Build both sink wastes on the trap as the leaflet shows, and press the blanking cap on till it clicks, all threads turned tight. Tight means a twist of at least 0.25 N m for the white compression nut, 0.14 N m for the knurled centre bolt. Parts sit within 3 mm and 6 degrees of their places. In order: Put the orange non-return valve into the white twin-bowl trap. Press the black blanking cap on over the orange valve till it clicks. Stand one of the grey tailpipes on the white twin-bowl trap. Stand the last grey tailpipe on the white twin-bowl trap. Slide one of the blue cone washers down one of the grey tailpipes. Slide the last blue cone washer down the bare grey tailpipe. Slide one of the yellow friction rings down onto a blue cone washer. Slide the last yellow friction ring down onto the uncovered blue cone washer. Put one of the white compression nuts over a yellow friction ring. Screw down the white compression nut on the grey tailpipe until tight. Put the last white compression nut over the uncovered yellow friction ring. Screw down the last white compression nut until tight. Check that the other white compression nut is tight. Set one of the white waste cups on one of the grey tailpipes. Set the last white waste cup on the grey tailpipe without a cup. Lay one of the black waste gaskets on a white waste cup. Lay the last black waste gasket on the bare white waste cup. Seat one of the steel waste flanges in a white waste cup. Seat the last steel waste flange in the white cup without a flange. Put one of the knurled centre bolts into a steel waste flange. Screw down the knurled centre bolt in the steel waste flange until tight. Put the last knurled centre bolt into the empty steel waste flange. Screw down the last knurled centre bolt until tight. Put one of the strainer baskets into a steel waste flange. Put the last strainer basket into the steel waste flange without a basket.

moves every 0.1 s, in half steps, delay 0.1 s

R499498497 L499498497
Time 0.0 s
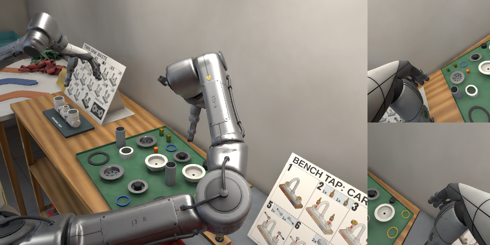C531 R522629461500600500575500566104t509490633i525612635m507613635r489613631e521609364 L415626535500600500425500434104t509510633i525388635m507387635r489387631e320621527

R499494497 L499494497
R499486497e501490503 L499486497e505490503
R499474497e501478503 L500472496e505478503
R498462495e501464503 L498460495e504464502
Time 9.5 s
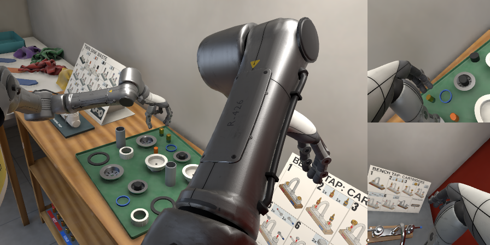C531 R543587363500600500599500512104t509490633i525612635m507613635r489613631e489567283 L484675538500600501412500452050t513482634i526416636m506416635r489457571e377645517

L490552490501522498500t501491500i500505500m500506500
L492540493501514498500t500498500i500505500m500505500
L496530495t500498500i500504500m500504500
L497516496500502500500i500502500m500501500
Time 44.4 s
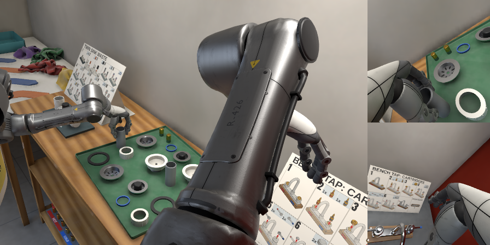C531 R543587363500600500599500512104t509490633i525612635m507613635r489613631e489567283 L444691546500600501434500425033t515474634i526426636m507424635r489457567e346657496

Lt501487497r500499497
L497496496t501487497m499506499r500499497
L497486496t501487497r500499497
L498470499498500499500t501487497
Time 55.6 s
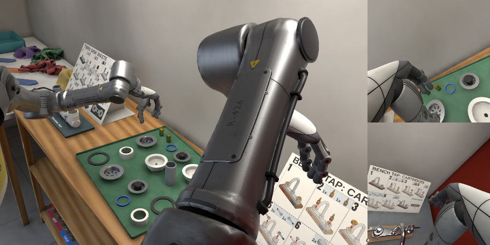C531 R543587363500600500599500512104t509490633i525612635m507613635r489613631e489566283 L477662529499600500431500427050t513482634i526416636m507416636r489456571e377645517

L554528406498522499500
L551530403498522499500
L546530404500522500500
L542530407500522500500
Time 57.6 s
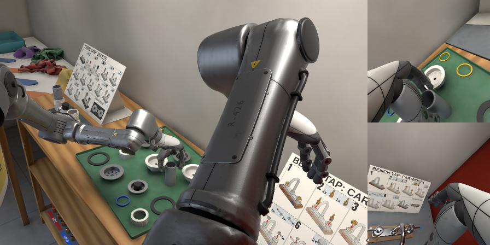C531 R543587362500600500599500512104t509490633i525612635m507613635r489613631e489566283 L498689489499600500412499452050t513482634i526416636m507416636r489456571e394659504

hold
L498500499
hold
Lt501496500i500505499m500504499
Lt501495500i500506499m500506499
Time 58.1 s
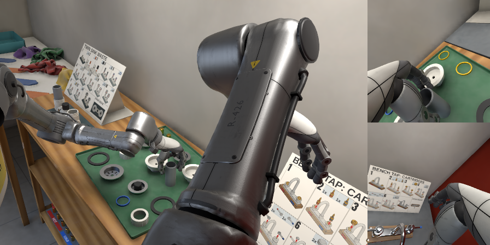C531 R543587362500600500599500512104t509490633i525612635m507613635r489613631e489566283 L499690489500600500413499452049t513482634i526417636m507416636r489456571e394659504

Lt501495500i500506500
Lt501496500i500504500m500505500
Lt501496500i500504500m500504500
Li500505500m500504500
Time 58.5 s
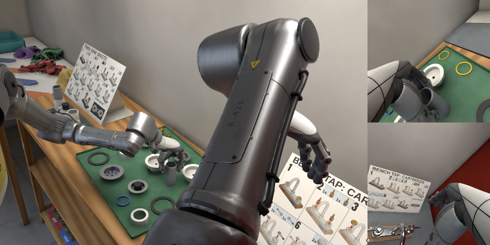C531 R543587362500600500599500512104t509490633i525612635m507613635r489613631e489566283 L499690489500600500412500452037t514476634i526424635m507423635r489456571e394659504

Lt500501500m500500501
Lt500497500i499500500m500501500
Lt501491498i499501499m500503499r500500498
Lt501487498i499503499m500505498r500500497
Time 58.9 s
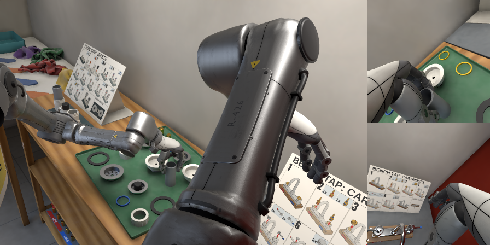C531 R543587362500600500599500512104t509490633i525612635m507613635r489613631e489566283 L499690489500600500412500452036t514477634i526425635m507424636r489456571e394659504

Lt501491498m500504498r500500497
Lt500491498i500506499m500505498r500500497
Lt500491498r500500497
Lt500491498r500500497
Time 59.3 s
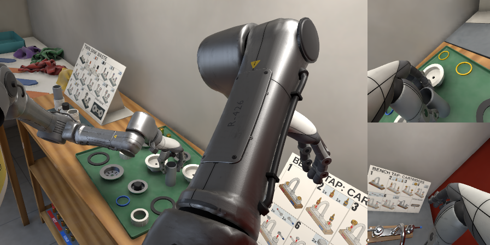C531 R543587362500600500599500512104t509490633i525612635m507613635r489613631e489566283 L499690489500600500412500452034t514475634i526425635m507425635r489456567e394659504

Lt500490498i499505499r500500497
L498492499t500490498m499505499r500499497
L498480499t500490498r500499497
L496462500t500489498
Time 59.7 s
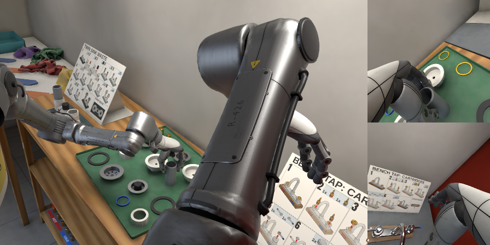C531 R543587362500600500599500512104t509490633i525612635m507613635r489613631e489566283 L499690489500600500412500452033t514475634i526425635m507425635r489456563e394659504

L494444503t500489498i499506499r500499498
L485434519500498500500t500489498m500506499
L468434542500494500500t500488498r500499499
L449446563500488500500t500488497m500506498r499499499
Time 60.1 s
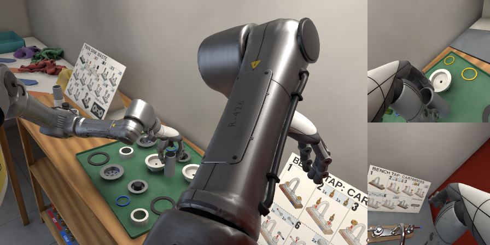C531 R543587362500600500599500512104t509490633i525612635m507613635r489613631e489566283 L497678492500600500413500451033t514475634i525425635m506425636r489455561e395656507

L437466577500486500500t500487498
L430480582500486500500t500487498
L425486582502486501500t500488497
L424486581502484501500t500488497e422470517
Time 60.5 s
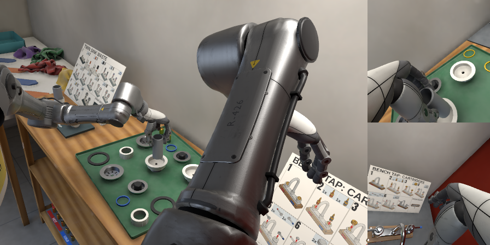C531 R543587363500600500599500512104t509490633i525612635m507613635r489613631e489566283 L483672508501600499418500443033t514474634i525425635m506425635r488454560e382651513

L423486579502484501500t500488497e423470512
L419486577502484501500t500488497e424472506
L418486576502484501500t500488497
L417484573502484501500t499488497
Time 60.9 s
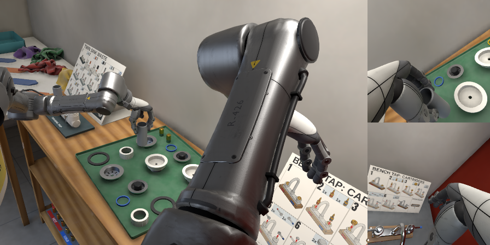C531 R543587363500600500599500512104t509490633i525612635m507613635r489613631e489566283 L467669526500600500425500434033t514474634i525425635m506425635r488454560e364645515

L418484571502484501500t499488497
L416486570502484501500t499488497
L414486569500486500500t499488497
L412486568502486501500t499488497
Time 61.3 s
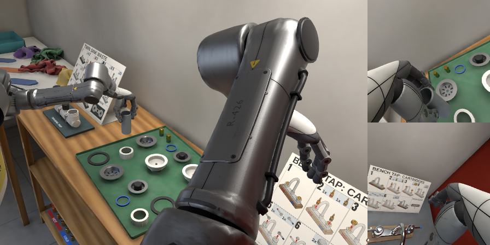C531 R543587363500600500599500512104t509490633i525612635m507613635r489613631e489566283 L450667541501600500433500426033t515474634i525425635m506425635r488454560e349640513

L412486568502486501500t499488497
L412488566502484501500t499488498
L408488564502484501500t499488498
L406488563502486501500t499488498
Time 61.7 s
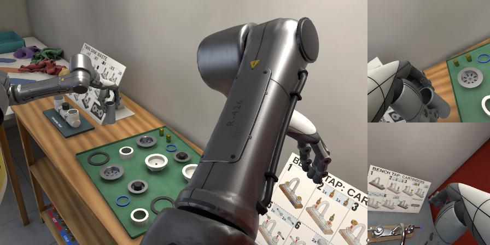C531 R543587363500600500599500512104t509490633i525612635m507613635r489613631e489567283 L431664556501600500441500419033t514475634i525425635m506425635r488454560e336637508

L406488560502486501500t499488497
L405490557502486501500t498488497
L402492554502488501500t498488497
L402492549500488500500t498488497i500507498
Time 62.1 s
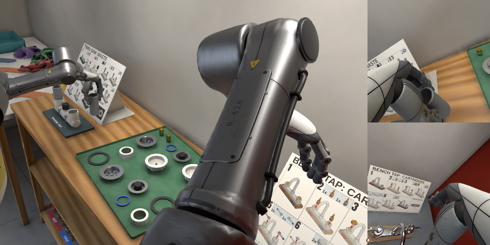C531 R543587363500600500599500512104t509490633i525612635m507613635r489613631e489567283 L412662569500600500449500414033t514475634i525425635m506425635r488454560e325634503

L402492546502488501500t498488497e460478478
L410496540502488501500t498488498
L422498530502490501500t498487498i499506499
L443504521502492501500t498487498
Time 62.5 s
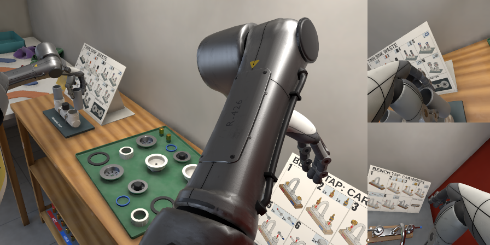C531 R543587363500600500599500512104t509490633i525612635m507613635r489613631e489567283 L392662578501600500457500410033t514475634i526426635m506426635r488454560e317630498

L467514510t498487497m500505499
L485516503t498487497
Lt498487497
Lt498488497
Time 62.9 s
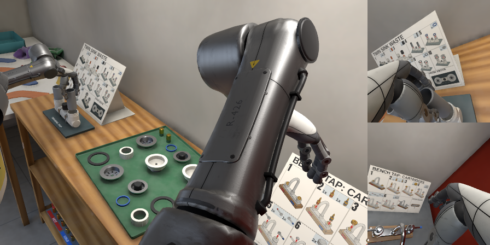C531 R543587363500600500599500512104t509490633i525612635m507613635r489613631e489567283 L386664581500600500459500409033t514474634i526426635m507425636r488454560e315630495

Lt498488497
Lt498488497
L497498496t498488497
L496502498t498488497
L495506497t497488497
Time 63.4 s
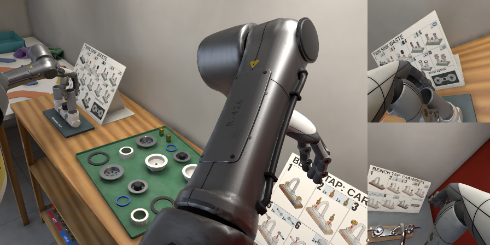C531 R543587363500600500599500512104t509490633i525612635m507613635r489613631e489567283 L386665581500600501459501409033t514474634i526426635m507425636r488454560e315630495

L496506498t497488497
L497508496t497488497
L499508497t497488497
L499508497t497488497
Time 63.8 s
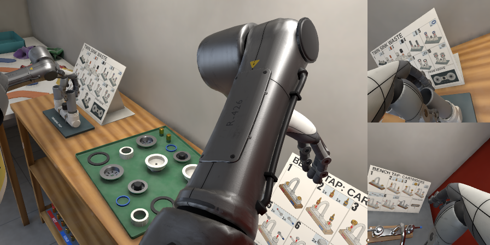C531 R543587363500600500599500512104t509490633i525612635m507613635r489613631e489567283 L386667581500600501459501409033t514474634i526426635m507425636r488454560e315631494

L496508498t497488497
L496510498t497488497
L497508496t497488497
L499508497t497488497
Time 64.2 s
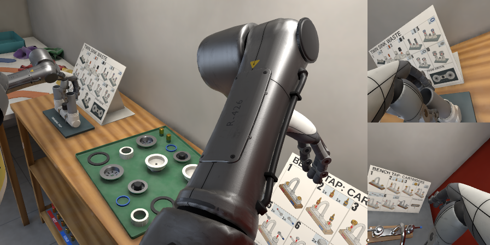C531 R543587363500600500599500512104t509490633i525612635m507613635r489613631e489567283 L386669581500600501459501409033t514474634i526426635m507425636r488454560e315632493

L499508497t497488497
L496508498t497488497
L496508498t497488497
L499508497t497488497
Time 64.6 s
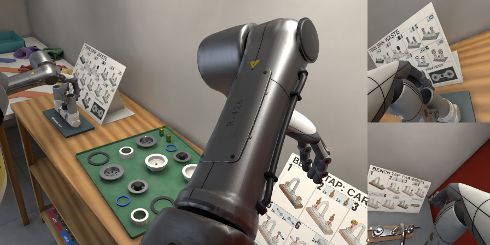C531 R543587363500600500599500512104t509490633i525612635m507613635r489613631e489567283 L386671581500600501459501409033t514474634i526426635m507425636r488454560e315634493

L499508497t497488497
L499508497t497488497
L497508496t497488497
L497508496t497488497
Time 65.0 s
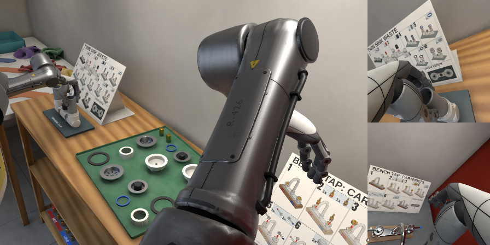C531 R543587363500600500599500512104t509490633i525612635m507613635r489613631e489567283 L386673581500600501459501409033t514474634i526426635m507425636r488454560e316635492

L496508498t496488497
L496508498t496488498
L499508497t496488498i499507498
L499506497t496488497
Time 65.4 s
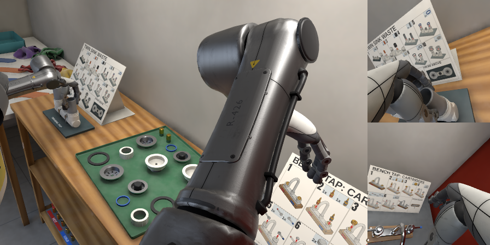C531 R543587363500600500599500512104t509490633i525612635m507613635r489613631e489567283 L386676581500600501459501409033t514475634i526426635m507425636r488454560e316636492

Lt496488497
Lt496488497
Lt496488497
Lt496488498
Lt498494499i500503499m500502499
Lt500499500i500499500m500500501
Lt500501500m500499500
Li500499500m500499500
Lt500501500
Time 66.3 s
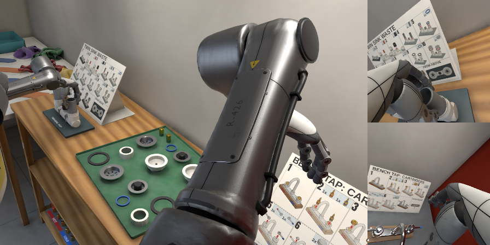C531 R543587363500600500599500512104t509490633i525612635m507613635r489613631e489567283 L386676581500600501459501409035t514476634i526424635m507424636r488454560e316636492

Lt500501500i500499500m500499500
Lt499505500i500495500m500495500r500500501
Li500494500m500494500r500502505
Lr501503507
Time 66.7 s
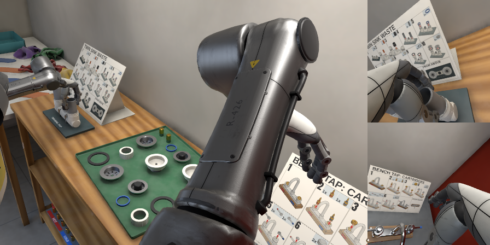C531 R543587363500600500599500512104t509490633i525612635m507613635r489613631e489567283 L386676581500600501459501409042t514479634i526421635m507421636r488454560e316636492

Lt500501500r501503507
Lr501501506
Lr500500504
hold
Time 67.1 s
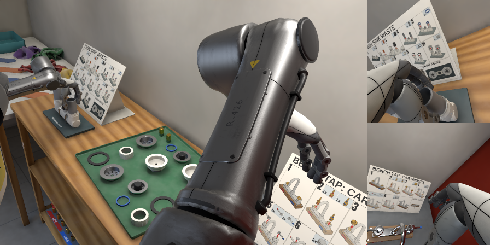C531 R543587363500600500599500512104t509490633i525612635m507613635r489613631e489567283 L386676581500600501459501409047t513481634i526418635m507418636r490457569e316636492

Lr500500501
Lr500500501
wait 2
L496486498
L499472497
L502454496
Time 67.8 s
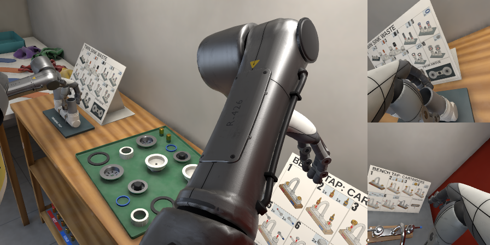C531 R543587363500600500599500512104t509490633i525612635m507613635r489613631e489567283 L386676581500600501459501409047t513481634i526418635m507418636r489457571e316636492

L507442495t500498500i499501500m500502499
L531436490498506499500t501495500i499504500m500505499
L555438482498510499500m500505500
L580454475500514500500i500504500
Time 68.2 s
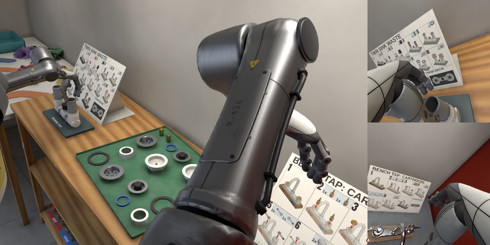C531 R543587363500600500599500512104t509490633i525612635m507613635r489613631e489567283 L389665580500600501458501409044t514479634i525419635m507420635r489457571e316631495

L594472470500514500500t500494499m500502500r500500499
L601482466500516500500t500500501i500500501m500501500r500499500
L602484464500518500500t500498499i500501500m500502499r500499500
L597484464500518500500t500502500i500501500m500499500r500500501
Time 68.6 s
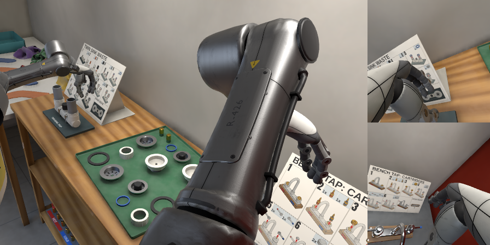C531 R543587363500600500599500512104t509490633i525612635m507613635r489613631e489567283 L408658574500600500448500414035t515474634i525423635m507423635r489457571e323629504

L597484464499518497500i500501500m500499500
L600486463499518497500
L600492463500516500500e563490544
L601498466500516500500e566490541
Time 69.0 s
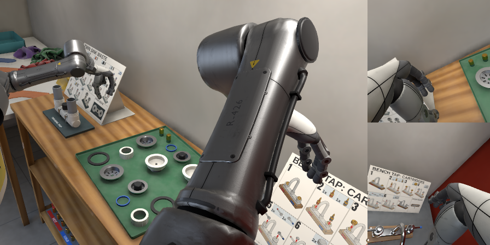C531 R543587363500600500599500512104t509490633i525612635m507613635r489613631e489567283 L429656567500600500438500422036t514476634i525423635m507423635r489457572e334628512

L600504468499518497500e569494536
L600512468499518497500
L597518469501516498500
L596526470501516498500
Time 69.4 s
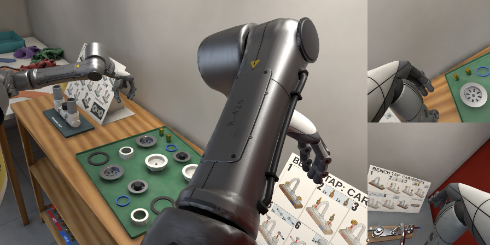C531 R543587363500600500599500512104t509490633i525612635m507613635r489613631e489566283 L451657561500600500429500430036t514476634i525423636m507423635r489457572e348627520

L593536471499516497500
L589546471499514497500
L586552472501512498500
L584558471501512498500
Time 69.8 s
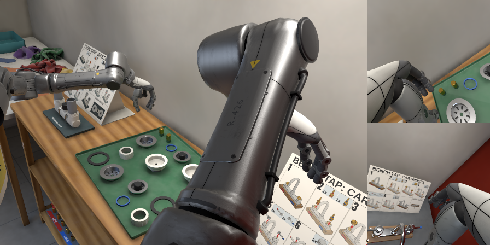C531 R543587363500600500599500512104t509490633i525612635m507613635r489613631e489566283 L471665555500600500422500438036t514476634i525423636m507423635r489457572e364630524

L581562469501512498500
L576562469499512497500
L571560470500512496500
L558552473502510496500
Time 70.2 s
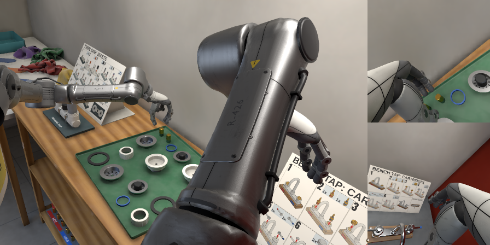C531 R543587363500600500599500512104t509490633i525612635m507613635r489613631e489566283 L488678549499600500416499445036t514476634i525423636m507423635r489457572e380637522

L545546477501508498500
L527536483
L512528491
L503516495
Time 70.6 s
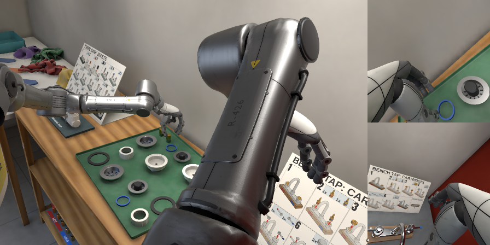C531 R543587363500600500599500512104t509490633i525612635m507613635r489613631e489566283 L498688545500600500413500450036t514476634i525423636m507423635r489457572e389643518

hold
hold
hold
L498508499
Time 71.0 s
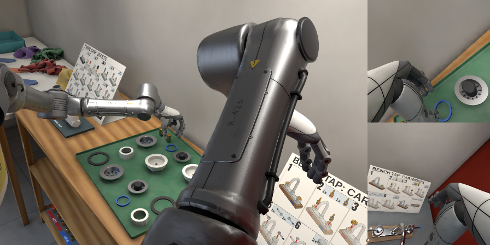C531 R543587363500600500599500512104t509490633i525612635m507613635r489613631e489566283 L499690545500600500413500450036t514476634i525423636m507423635r489457572e389644517

L498520499
L496532498
L497540496
L497540496
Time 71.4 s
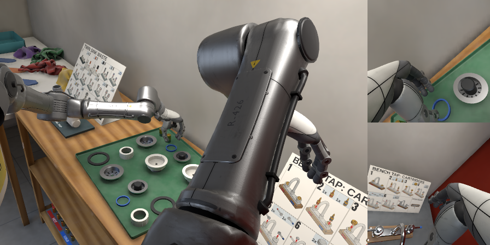C531 R543587363500600500599500512104t509490633i525612635m507613635r489613631e489566283 L499695545500600500413500450036t514476634i525423636m507423635r489457572e389646516

L498532499
L498522499
L498512499
L497506496
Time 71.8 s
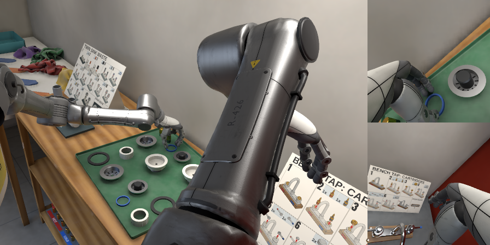C531 R543587363500600500599500512104t509490633i525612635m507613635r489613631e489566283 L499702545500600500413500450036t514476634i525423636m507423635r489457572e390649514

L497502496
hold
L498500499i500502500m500501500
Lt501496501i500505500m500504501
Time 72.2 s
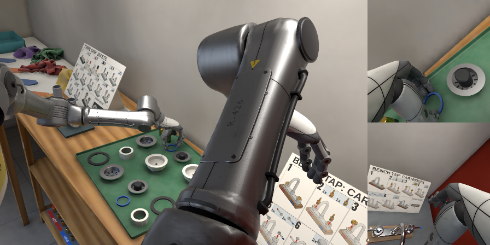C531 R543587363500600500599500512104t509490633i525612635m507613635r489613631e489566283 L499703545500600500413500450036t514476634i525423636m507423635r489457572e390649513

Li500505500
Li500506500m500505500
Lt501494500i500506500m500501499
Lt501493500i500506500
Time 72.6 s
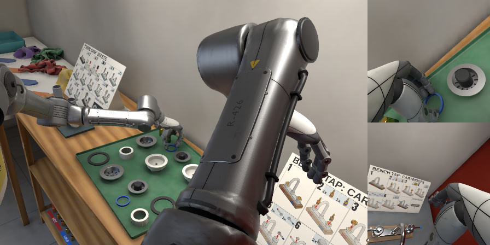C531 R543587362500600500599500512104t509490633i525612635m507613635r489613631e489566283 L499703545500600500413500450030t515474635i525429636m507426636r489457572e390649513

Lt500498500i500506500
Lt501495499i500502499m500502500
Lt501491497i499504498m500504499r500500498
Lt501486497i499506498m500505499r500500497
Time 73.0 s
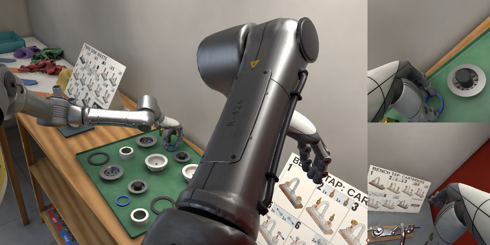C531 R543587362500600500599500512104t509490633i525612635m507613635r489613631e489566283 L499703545501600500414501450028t515473635i526432636m507427635r489457572e390649513

Lt501486497i499506498r500500497
Lt501486497r500500497
Lt501487497r500500497
hold
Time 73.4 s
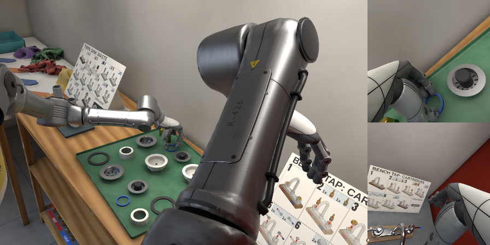C531 R543587362500600500599500512104t509490633i525612635m507613635r489613631e489566283 L499703545501600500414501450028t515473635i526431636m507426636r489456568e390649513

Lt501487497r500500497
L498500499
L496490498t501487497r500499497
L496476498
L498454499t501487497r500499497
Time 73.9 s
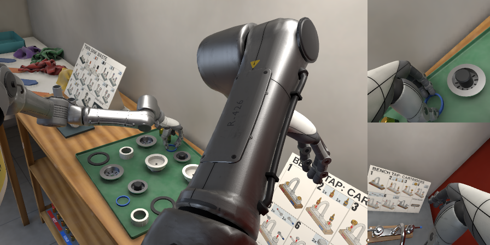C531 R543587363500600500599500512104t509490633i525612635m507613635r489613631e489566283 L499702545500600500413500450028t515473635i526431636m507426636r489456564e390649513

L495436502
L484420509500496500500
L470412518500492500500t501487497r500499499
L457410529500488500500
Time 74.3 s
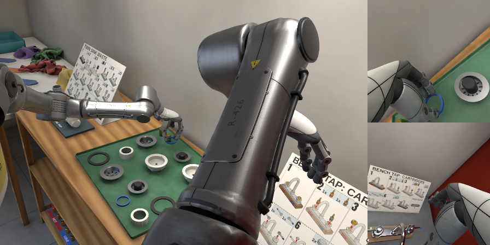C531 R543587363500600500599500512104t509490633i525612635m507613635r489613631e489566283 L498691546501600500414501449028t515473635i526431636m507426636r489455561e388644517

L445414538500486500500
L438418542499484502500
L436420542499484502500
L434420541500484500500e458450523
